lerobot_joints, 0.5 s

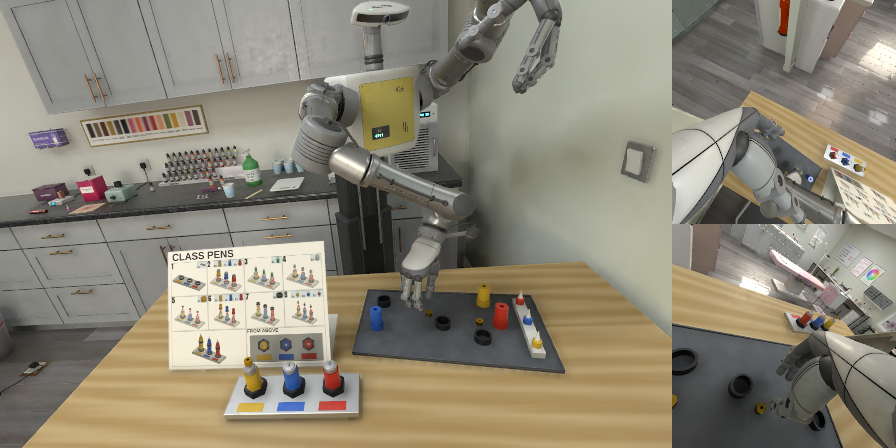R joints 74 45 -97 91 -121 90 -36, 579 -259 68, 0 -1 -100, 25 -97 1, 34, tips 15 26 134, 25 76 136, 7 76 135, -11 43 71. L joints 110 2 -31 33 71 -101 81, 693 -203 585, -43 -54 -73, -79 -17 59, 104, tips 9 10 133, 25 -112 135, 6 -113 135, -11 -113 131. Torso joints 894. Base. Camera 1109 -708 593, -83 38 -40, 46 88 -12
{"right_j1.pos": 73.7, "right_j2.pos": 45.1, "right_j3.pos": -96.9, "right_j4.pos": 90.7, "right_j5.pos": -121.2, "right_j6.pos": 89.9, "right_j7.pos": -35.6, "right_grip.pos": 33, "right_thumb_x.pos": 14.5, "right_thumb_y.pos": 25.6, "right_thumb_z.pos": 133.7, "right_index_x.pos": 25.4, "right_index_y.pos": 76.0, "right_index_z.pos": 135.8, "right_middle_x.pos": 6.5, "right_middle_y.pos": 76.2, "right_middle_z.pos": 134.8, "right_ring_x.pos": -10.8, "right_ring_y.pos": 43.3, "right_ring_z.pos": 70.9, "left_j1.pos": 110.3, "left_j2.pos": 2.2, "left_j3.pos": -31.3, "left_j4.pos": 32.9, "left_j5.pos": 71.4, "left_j6.pos": -100.7, "left_j7.pos": 81.2, "left_grip.pos": 100, "left_thumb_x.pos": 8.8, "left_thumb_y.pos": 9.9, "left_thumb_z.pos": 133.1, "left_index_x.pos": 24.9, "left_index_y.pos": -112.5, "left_index_z.pos": 134.8, "left_middle_x.pos": 6.5, "left_middle_y.pos": -112.5, "left_middle_z.pos": 135.3, "left_ring_x.pos": -11.4, "left_ring_y.pos": -113.2, "left_ring_z.pos": 131.3, "t1.pos": 893.9, "forward.pos": 0.0, "left.pos": 0.0, "turn_left.pos": 0.0}

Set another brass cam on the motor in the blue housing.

{"right_j1.pos": 72.4, "right_j2.pos": 41.4, "right_j3.pos": -97.1, "right_j4.pos": 89.1, "right_j5.pos": -122.1, "right_j6.pos": 89.7, "right_j7.pos": -34.4, "right_grip.pos": 33, "right_thumb_x.pos": 14.3, "right_thumb_y.pos": 25.7, "right_thumb_z.pos": 133.7, "right_index_x.pos": 25.5, "right_index_y.pos": 76.0, "right_index_z.pos": 135.8, "right_middle_x.pos": 6.5, "right_middle_y.pos": 76.2, "right_middle_z.pos": 134.8, "right_ring_x.pos": -10.8, "right_ring_y.pos": 43.9, "right_ring_z.pos": 70.5, "left_j1.pos": 110.3, "left_j2.pos": 2.2, "left_j3.pos": -31.3, "left_j4.pos": 33.0, "left_j5.pos": 71.4, "left_j6.pos": -100.7, "left_j7.pos": 81.3, "left_grip.pos": 100, "left_thumb_x.pos": 8.8, "left_thumb_y.pos": 9.9, "left_thumb_z.pos": 133.1, "left_index_x.pos": 24.9, "left_index_y.pos": -112.5, "left_index_z.pos": 134.8, "left_middle_x.pos": 6.5, "left_middle_y.pos": -112.5, "left_middle_z.pos": 135.3, "left_ring_x.pos": -11.4, "left_ring_y.pos": -113.2, "left_ring_z.pos": 131.3, "t1.pos": 893.9, "forward.pos": 0.0, "left.pos": 0.0, "turn_left.pos": 0.0}
